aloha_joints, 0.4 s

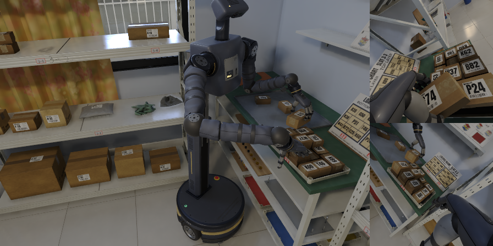R joints 56 49 -60 85 104 -61 -56, 559 -195 246, 3 13 -99, 23 96 14, 96, tips 15 -12 123, 21 106 124, 4 106 125, -13 107 122, -28 104 102. L joints -9 25 8 128 29 -82 1, 423 295 192, -1 0 -100, -99 16 1, 68, tips 15 -4 124, 21 -87 125, 4 -88 125, -12 -88 122, -28 -85 109. Torso joints 873. Base. Camera 806 -1077 940, -60 61 -52, 73 68 -4
[-0.153, 0.440, 0.140, 2.228, 0.509, -1.424, 0.015, 0.71, 0.015, -0.004, 0.124, 0.021, -0.087, 0.125, 0.004, -0.088, 0.125, -0.012, -0.088, 0.122, -0.028, -0.085, 0.109, 0.969, 0.854, -1.051, 1.476, 1.816, -1.072, -0.983, 1.00, 0.015, -0.012, 0.123, 0.021, 0.106, 0.124, 0.004, 0.106, 0.125, -0.013, 0.107, 0.122, -0.028, 0.104, 0.102, 0.873, 0.000, 0.000, 0.000]

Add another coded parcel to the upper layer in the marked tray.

[0.165, 0.399, -0.083, 1.946, 0.532, -1.404, -0.106, 0.55, 0.015, -0.021, 0.124, 0.021, -0.079, 0.125, 0.004, -0.083, 0.125, -0.013, -0.086, 0.122, -0.027, -0.083, 0.110, 0.969, 0.855, -1.051, 1.477, 1.817, -1.072, -0.983, 1.00, 0.015, -0.012, 0.123, 0.021, 0.106, 0.124, 0.004, 0.106, 0.125, -0.013, 0.107, 0.122, -0.028, 0.104, 0.102, 0.873, 0.000, 0.000, 0.000]
